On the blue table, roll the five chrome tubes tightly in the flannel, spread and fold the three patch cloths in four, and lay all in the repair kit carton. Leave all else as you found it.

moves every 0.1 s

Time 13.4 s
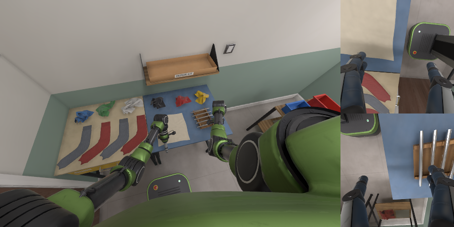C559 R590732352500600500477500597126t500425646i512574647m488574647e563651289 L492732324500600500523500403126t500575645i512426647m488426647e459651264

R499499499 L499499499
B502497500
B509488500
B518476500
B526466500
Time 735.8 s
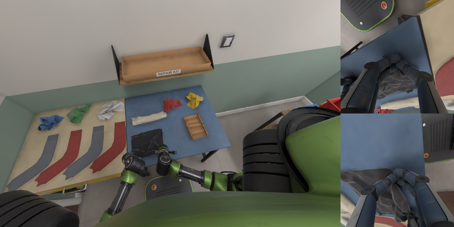C558 R481717305491598519503519402000t500493645i512502646m488504647e568655250 L438717295506597522406497535000t500506645i512497646m488496647e425649196

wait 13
R500500500499500500500 L501500499499498500500
R500500500498500499500 L501500497498495499500
R500501500497500498500 L502500495495491499500
R501501500495500497500 L502500494494488498500
R501501500494500497500 L502501494492486498500
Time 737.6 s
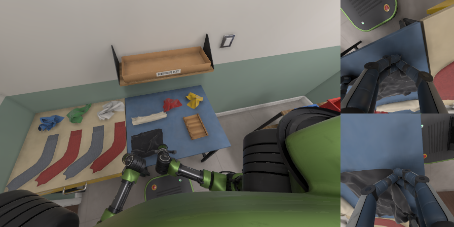C558 R481718305493598516503516401000t500493645i512501646m488504647e567655250 L439718294505598519404500527000t500506645i512497646m488496647e426650198

R501501501493500497500 L502501493492484497500
R501501501493500497500 L502502493491483498500
R501502501493500496500 L502502494491483498500
R501503500494499496500 L501503495491484498500
R501503500494500497500 L501503496492485499500
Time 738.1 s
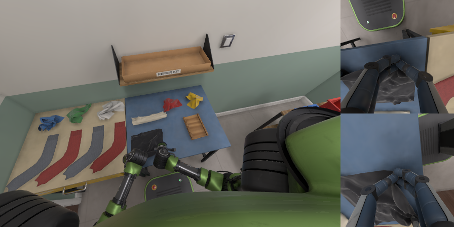C558 R482719305498600505504505400000t500493645i512501646m488504647e563656250 L439718291505600508400505502000t500506645i512497646m488496647e429653205

R500502500495500498500 L501503496493488499500
R500502500496500498500 L501502497495491500500
R501501500 L501501498497495500500
hold
hold
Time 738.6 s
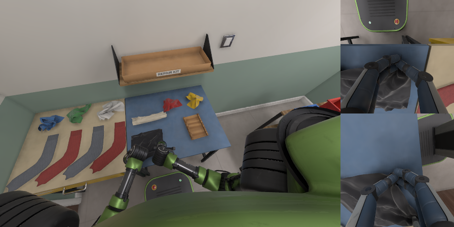C558 R482719305500600500504500400000t500493645i512501646m488504647e560657251 L440719290505600501401505489000t500506645i512497646m488496647e430654209

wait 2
Rt500522487i500484491m500482490 L499501499t500477486i500517490m500520489
R501501498t500505495i500501497m500499496 L498501499t500494495i500501497m500503496
Rt500484500i500518500m500514499 Lt500515500i500485500m500486499
R501501497t500480501i500524501m500520500 L498500499t500522501i500479501m500479500
Rt500473502i500528501m500527501 L498499499t500525502i500476501m500477500
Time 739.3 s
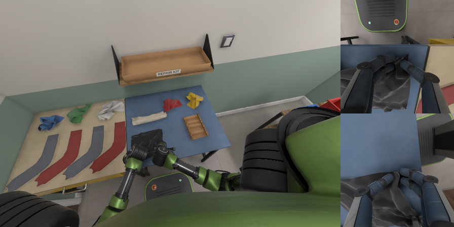C558 R482720304500600500504500400021t500479645i512518646m488517646e561657251 L439720289505600501401505489020t500519645i512483646m488482646e431654208

R500499498t500485501i500517501m500518501 L497499500t500516501i500485501m500486501
R500499498t500491500i500508500m500512500 L497500499t500510500i500494500
R500500498t500497500 Lt500505500m500499500
R501500498t500500501m500501500 L498501499t500502500m500501500
R501500498t500502500i500498500m500498500 L498500500t500495499i500503499m500504499
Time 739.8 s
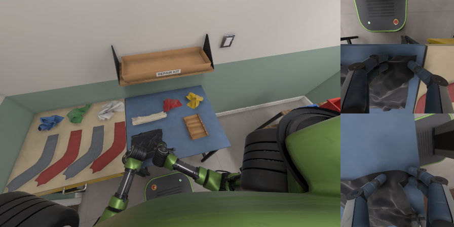C558 R482720304500600500504500400046t500467645i512530646m488532646e561656251 L438719289505600501401505489041t500531645i512473646m488473647e431654208

R501499498t500507499i500495499m500494499 L498500499t500489498i500507498m500507498
R501500498t500511498i500492499m500491499 L498500499t500485496i500511497m500511497
R500500498t500509498 L498500499t500489497i500508498m500508498
R500500497t500504499 L498500500t500506503i500495502m500494502
Rt500501500 Lt500510504
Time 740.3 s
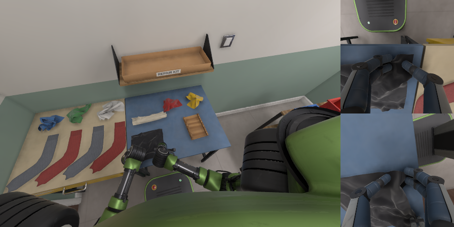C558 R482720303500600500504500400028t500477644i512523646m488523645e561656250 L437720289505600501401505489025t500522644i512479645m488479645e431654207

R501499498t500499501 Li500492502
Ri500500501m500500501 Lt500505501
Rt500499501 L500500499t500504501
R500500499t500499501
Lt500504501
Lt500503500
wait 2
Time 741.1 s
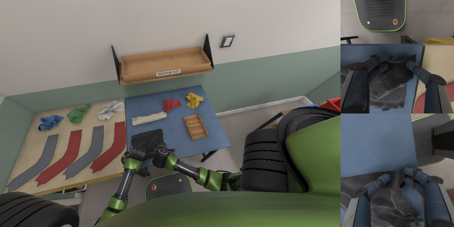C558 R482720302500600500504500400030t500476645i512523646m488523646e562656251 L437719289505600501401505489038t500529645i512473646m488473647e431654207

R500494500 L500495500500501500500
R500488500 L500489500500503500500
R500479500 L500480501500506500500t500500501
R500474501t500493500i500507500m500507500 L499473502501508500500t500499500
R500472505500503501500 L498471507501512500500t500498500
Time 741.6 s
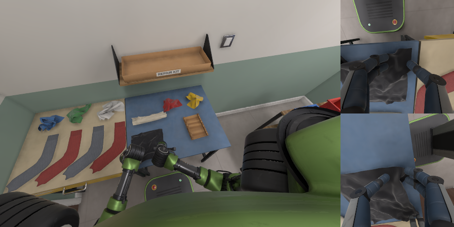C558 R482712303500600500504500400036t500473645i512525647m488525646e562656250 L437712290505600501400505497039t500529646i512473646m488473647e431654206

R499473511500505501500 L496473512501515499500
R499477520499508502500t500498500i500503500 L494478520501517499500
R499481528499508502500 L492481526502517499500
R499484534499508502500 L491484532502516499500
R499487536500508501500 L490487534502515499500
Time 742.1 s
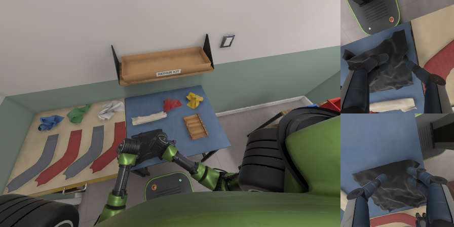C558 R482703313497600499493499400044t500469645i512530647m488530646e556657251 L434703300507600502403507521038t500528646i512473646m488473647e434655210

R499490537500508501500 L490490535501514499500
R498492537500508501500 L490492535502515500500
R497495537500508502500 L490495535502516500500
R496498536500509502500 L491497535502518500500
R496501535499509502500 L492500535502518500500
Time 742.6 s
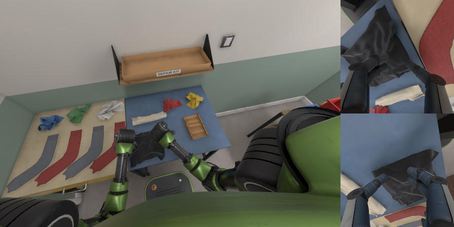C558 R481701330494600498480497402044t500469645i512530647m488530646e546658257 L430701316509600501411507545038t500528646i512473646m488473647e437657221

R496503534499510502500 L493503534502519500500
R496505532500509501500 L493505532502518501500
R496506529500509501500 L493507529502516501500
R496506523500507501500 L494507523502513501500
R497505517500505501500 L496506517502510500500
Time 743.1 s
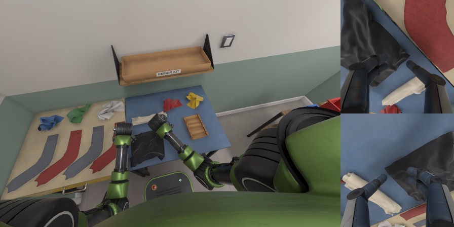C559 R482703341492600498470495405044t500469645i512530647m488530646e541657265 L430703327508600501423506563038t500528646i512473646m488473647e441658230

R498504509 L498503509502506500500
hold
R501500500
hold
hold
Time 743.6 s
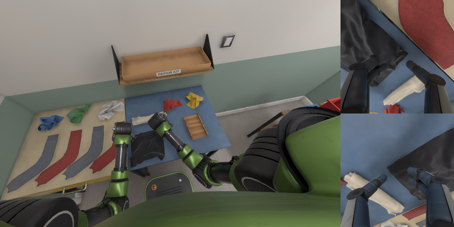C559 R481704344492600498468495406044t500469645i512530647m488530646e540657266 L429704330509600502426505567038t500528646i512473646m488473647e441658231

R500502499500501500500t500503500i500497500m500497500 L501502500
R498505499500501499500t500505499i500496499 L502506500499500501500
R497510499500502498500t500503500i500497500 L504510500499500502500
R496513500500502497500t500507499i500495499m500495499 L505513499499499503500
R495516500500503496500t500499500i500501500m500500501 L505516500499499503500
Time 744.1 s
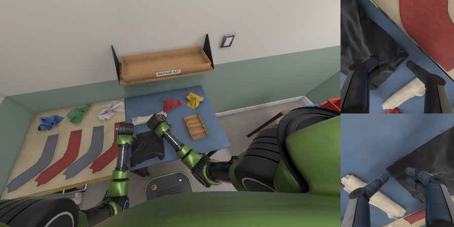C559 R480708344494600498465496406034t500475645i512525646m488525646e539656267 L430708330506600501426504567038t500528646i512473646m488473647e441658231

R495517500500504496500i500501500 L505518500498499504500
R496518499500504496500t500497501m500501501 L504518500498499504500
R498519499501503497500 L502519499
R499518499501502498500 L502518499500500502500
R500517499 L501517499500500501500
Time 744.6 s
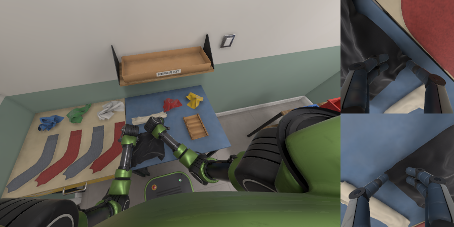C559 R479716344499600499461498408038t500472646i512527646m488527647e536656269 L431716330502600499425502566038t500528646i512473646m488473647e441658232

R501513499 L501513499
R501510499 L500510499
hold
L500502499
hold
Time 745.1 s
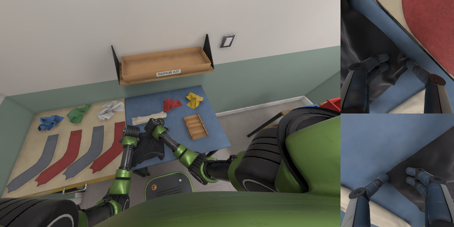C558 R476720345499600499460499408037t500472645i512527646m488527647e532656270 L428720331501600499425502567037t500528645i512473646m488473647e438658234

hold
R500501498t500505500i500496501m500494500 L501501498t500495500i500505500m500506500
R499502497 L502502497
R499502495t500505500i500496500m500494499 L503502496
R499502495t500505500i500494500m500494500 L504501496t500495500i500505500m500506500
R500501495t500505500i500495500m500494500 L504501496i500505500m500506500
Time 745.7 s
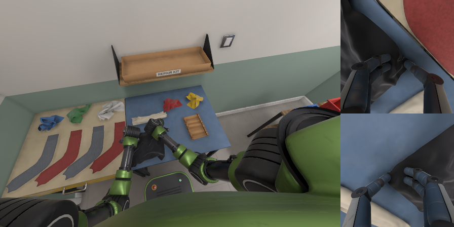C558 R476720344499600499460499408027t500477645i512522647m488520647e532656270 L429720331501600499425501567027t500523645i512478646m488480647e438658233

R500501495i500495500 L504501496t500496500m500506500
R500501495t500504500i500495500m500494500 L504501496t500496500i500505500m500506500
R499501495t500504500i500495500m500494500 L504501496t500496500i500505500m500506500
R499501495t500504500i500495500m500494500 L504501496t500496500i500505500m500506500
R499501495t500504501i500495500m500494500 L503501496t500496501i500505500m500506500
